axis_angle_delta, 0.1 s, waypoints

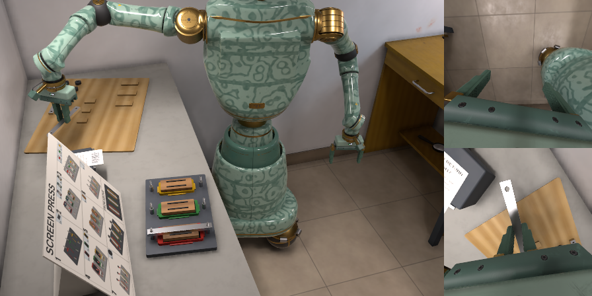R 328 -663 924, 0 -1 -100, -30 -95 1, 17. L 83 406 528, 1 0 -100, 0 -100 0, 110. Base. Camera 1552 -152 1744, -79 1 -61, 1 100 0

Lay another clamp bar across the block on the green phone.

right position: 6.4 10.2 0.1; rotation: 0.04 0.01 -1.00 16.1; gripper: 1.0
left position: 0.0 0.0 0.0; rotation: -0.23 0.95 0.20 0.5
base: -0.1 0.0 0.1
